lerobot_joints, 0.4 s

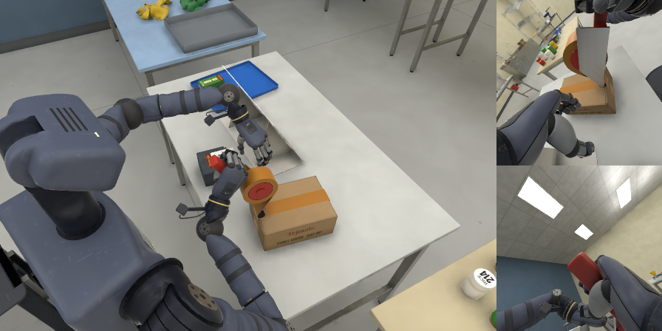R joints 27 18 -71 117 -89 -55 149, 445 83 360, 62 76 19, 45 -54 71, 0, tips -7 20 121, 20 35 75, 5 31 75, -8 23 72, -18 24 77. L joints 72 35 -71 77 103 -72 -55, 578 114 192, 0 0 -100, 0 100 0, 72, tips 15 -3 124, 21 -90 126, 4 -90 125, -13 -91 122, -27 -91 109. Torso joints 708. Base. Camera 28 -435 1024, 46 48 -75, 70 -72 -3
{"right_j1.pos": 26.7, "right_j2.pos": 17.8, "right_j3.pos": -71.0, "right_j4.pos": 117.3, "right_j5.pos": -89.0, "right_j6.pos": -55.4, "right_j7.pos": 149.3, "right_grip.pos": 0, "right_thumb_x.pos": -6.8, "right_thumb_y.pos": 20.1, "right_thumb_z.pos": 120.7, "right_index_x.pos": 20.1, "right_index_y.pos": 35.2, "right_index_z.pos": 75.2, "right_middle_x.pos": 5.2, "right_middle_y.pos": 30.8, "right_middle_z.pos": 74.5, "right_ring_x.pos": -7.9, "right_ring_y.pos": 22.6, "right_ring_z.pos": 71.6, "right_little_x.pos": -17.8, "right_little_y.pos": 23.7, "right_little_z.pos": 77.3, "left_j1.pos": 71.8, "left_j2.pos": 34.9, "left_j3.pos": -70.8, "left_j4.pos": 76.9, "left_j5.pos": 103.3, "left_j6.pos": -71.9, "left_j7.pos": -55.1, "left_grip.pos": 75, "left_thumb_x.pos": 15.3, "left_thumb_y.pos": -3.5, "left_thumb_z.pos": 124.1, "left_index_x.pos": 20.6, "left_index_y.pos": -90.1, "left_index_z.pos": 125.7, "left_middle_x.pos": 4.1, "left_middle_y.pos": -90.1, "left_middle_z.pos": 125.3, "left_ring_x.pos": -12.6, "left_ring_y.pos": -91.1, "left_ring_z.pos": 121.6, "left_little_x.pos": -26.9, "left_little_y.pos": -91.1, "left_little_z.pos": 108.5, "t1.pos": 708.4, "forward.pos": 0.0, "left.pos": 0.0, "turn_left.pos": 0.0}

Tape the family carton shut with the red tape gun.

{"right_j1.pos": 25.2, "right_j2.pos": 15.0, "right_j3.pos": -81.8, "right_j4.pos": 112.9, "right_j5.pos": -106.9, "right_j6.pos": -59.5, "right_j7.pos": 147.6, "right_grip.pos": 0, "right_thumb_x.pos": -7.1, "right_thumb_y.pos": 24.3, "right_thumb_z.pos": 120.4, "right_index_x.pos": 20.0, "right_index_y.pos": 34.8, "right_index_z.pos": 71.5, "right_middle_x.pos": 5.1, "right_middle_y.pos": 31.0, "right_middle_z.pos": 71.7, "right_ring_x.pos": -7.8, "right_ring_y.pos": 22.1, "right_ring_z.pos": 68.3, "right_little_x.pos": -15.2, "right_little_y.pos": 24.2, "right_little_z.pos": 76.9, "left_j1.pos": 71.8, "left_j2.pos": 34.9, "left_j3.pos": -70.8, "left_j4.pos": 77.0, "left_j5.pos": 103.2, "left_j6.pos": -71.8, "left_j7.pos": -55.1, "left_grip.pos": 74, "left_thumb_x.pos": 14.6, "left_thumb_y.pos": -3.1, "left_thumb_z.pos": 123.9, "left_index_x.pos": 20.6, "left_index_y.pos": -90.2, "left_index_z.pos": 125.7, "left_middle_x.pos": 4.1, "left_middle_y.pos": -90.3, "left_middle_z.pos": 125.3, "left_ring_x.pos": -12.6, "left_ring_y.pos": -90.4, "left_ring_z.pos": 121.8, "left_little_x.pos": -27.2, "left_little_y.pos": -92.7, "left_little_z.pos": 107.6, "t1.pos": 709.4, "forward.pos": 0.0, "left.pos": 0.0, "turn_left.pos": 0.0}
